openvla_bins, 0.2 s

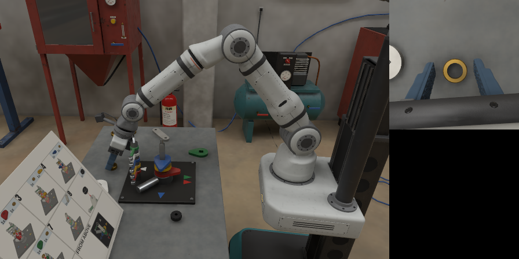R -291 111 1014, -44 80 41, -4 -48 88, 53. Camera 1434, 1 -88 -48

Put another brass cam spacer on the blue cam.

128 133 131 128 128 128 107
